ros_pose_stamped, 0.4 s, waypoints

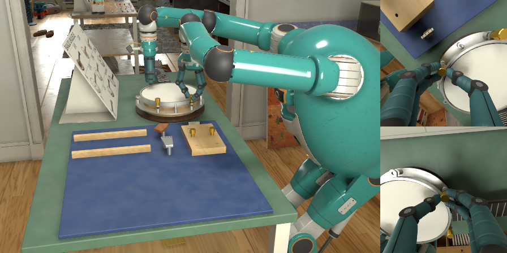R 595 -240 89, 0 2 -100, 2 -100 -2, 7, tips 0 -13 145, 12 12 146, -12 10 145. L 461 -57 88, -1 0 -100, 85 -52 -1, 7, tips 0 12 145, 12 -13 146, -12 -11 146. Base. Camera 601 1279 568, -9 -91 -41, -99 10 0
right_pose: {position: {x: 0.5950, y: -0.2398, z: 0.0893}, orientation: {x: -1.000, y: -0.012, z: 0.002, w: 0.008}}
right_gripper: {position: 0.0070}
right_thumb: {thumb_x: 0.0000, thumb_y: -0.0128, thumb_z: 0.1449}
right_index: {index_x: 0.0115, index_y: 0.0123, index_z: 0.1460}
right_middle: {middle_x: -0.0115, middle_y: 0.0103, middle_z: 0.1452}
left_pose: {position: {x: 0.4613, y: -0.0571, z: 0.0881}, orientation: {x: -0.872, y: -0.490, z: 0.005, w: 0.004}}
left_gripper: {position: 0.0071}
left_thumb: {thumb_x: 0.0000, thumb_y: 0.0123, thumb_z: 0.1447}
left_index: {index_x: 0.0115, index_y: -0.0132, index_z: 0.1461}
left_middle: {middle_x: -0.0115, middle_y: -0.0105, middle_z: 0.1460}
base: {forward: 0.0000, left: 0.0000, turn_left: 0.000}

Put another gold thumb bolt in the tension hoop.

right_pose: {position: {x: 0.5959, y: -0.2409, z: 0.0892}, orientation: {x: -0.905, y: 0.425, z: 0.001, w: 0.009}}
right_gripper: {position: 0.0000}
right_thumb: {thumb_x: 0.0000, thumb_y: -0.0024, thumb_z: 0.1406}
right_index: {index_x: 0.0115, index_y: 0.0028, index_z: 0.1424}
right_middle: {middle_x: -0.0115, middle_y: 0.0039, middle_z: 0.1429}
left_pose: {position: {x: 0.4593, y: -0.0565, z: 0.0881}, orientation: {x: -0.998, y: -0.063, z: 0.003, w: 0.006}}
left_gripper: {position: 0.0000}
left_thumb: {thumb_x: 0.0000, thumb_y: 0.0013, thumb_z: 0.1398}
left_index: {index_x: 0.0115, index_y: -0.0037, index_z: 0.1425}
left_middle: {middle_x: -0.0115, middle_y: -0.0043, middle_z: 0.1433}
